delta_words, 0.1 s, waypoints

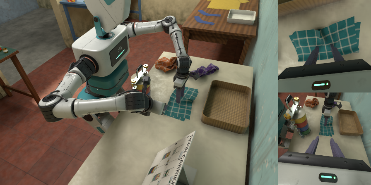R 50 627 611, 35 71 61, 87 0 -50, 50. L 201 835 872, 1 100 0, -49 0 -87, 52. Base. Camera 855, -4 66 75, 100 6 0

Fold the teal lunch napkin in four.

R right 0 tipnear 1 tipleft 1 L up 11 tipaway 0 close 3 B500500500
